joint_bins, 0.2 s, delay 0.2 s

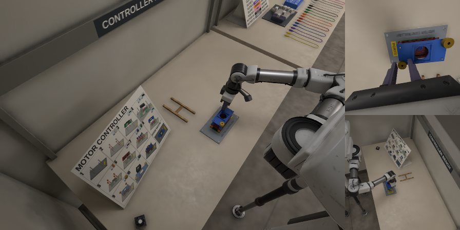R joints 93 95 -100 126 -92 78 -165, 572 -201 95, 0 0 -100, -30 95 0, 29. Torso joints 685. Base. Camera 291 412 900, 42 -38 -83, -64 -77 2

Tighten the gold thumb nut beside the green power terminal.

128 128 128 128 128 128 128 7 128 128 128 128
